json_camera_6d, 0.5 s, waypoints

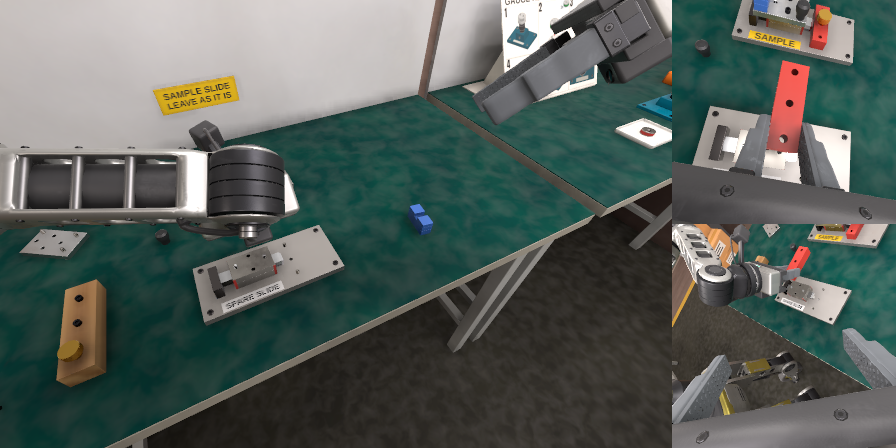R 145 -113 291, -74 47 48, 31 -39 87, 110. L -131 -10 473, -27 10 96, 91 -30 29, 27. Base. Camera 1286, 0 -69 -73
{"right": {"position": [0.145, -0.113, 0.291], "rotation": [-0.594, -0.793, -0.140, 0.312, -0.387, 0.867], "gripper": 0.110}, "left": {"position": [-0.131, -0.010, 0.473], "rotation": [-0.320, -0.947, 0.011, 0.909, -0.303, 0.287], "gripper": 0.027}, "base": [0.000, 0.000, 0.000]}

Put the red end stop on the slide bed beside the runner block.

{"right": {"position": [0.145, -0.113, 0.291], "rotation": [-0.593, -0.793, -0.140, 0.313, -0.387, 0.867], "gripper": 0.110}, "left": {"position": [-0.060, 0.053, 0.493], "rotation": [-0.335, -0.942, 0.005, 0.899, -0.319, 0.301], "gripper": 0.017}, "base": [0.000, 0.000, 0.000]}
